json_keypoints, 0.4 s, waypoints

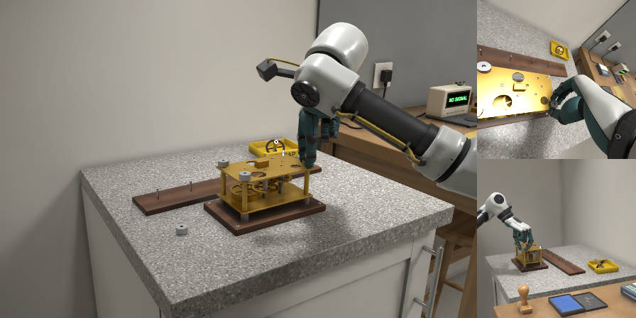R 439 -405 976, 1 1 -100, 45 -89 -1, 12, tips 16 34 124, 23 62 125, 6 60 124, -10 42 57, -22 41 51. Base. Camera 200 306 1227, 45 -83 -32, -88 -48 0
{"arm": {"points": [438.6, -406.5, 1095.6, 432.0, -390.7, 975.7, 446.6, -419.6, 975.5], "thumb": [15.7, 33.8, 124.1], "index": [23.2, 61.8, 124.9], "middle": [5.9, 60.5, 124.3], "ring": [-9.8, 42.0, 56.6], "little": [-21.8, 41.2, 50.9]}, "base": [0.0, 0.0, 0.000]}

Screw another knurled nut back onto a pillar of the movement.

{"arm": {"points": [440.1, -405.6, 1096.3, 437.9, -395.5, 976.3, 440.7, -415.4, 976.3], "thumb": [15.6, 34.8, 124.2], "index": [23.2, 60.7, 124.8], "middle": [5.9, 59.4, 124.3], "ring": [-10.6, 42.6, 55.9], "little": [-21.5, 41.3, 50.8]}, "base": [-0.2, 0.0, 0.000]}
